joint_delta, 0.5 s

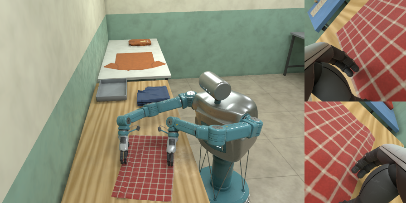R joints 101 26 -62 51 84 -69 -25, 750 -197 30, 0 0 -100, 71 70 0, 60, tips 15 9 124, 21 84 126, 4 85 126. L joints 121 -2 -99 87 75 -107 130, 561 -11 29, 0 0 -100, -71 -71 0, 59, tips 15 -10 125, 21 -84 126, 4 -84 126. Torso joints 107. Base. Camera 1362 815 1018, -56 -69 -46, -77 64 -2

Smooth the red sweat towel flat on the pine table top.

R492500500502498506499501t500500500i500500500m500500500 L493501496502494504504501t500500500i500500500m500500500 B500500500
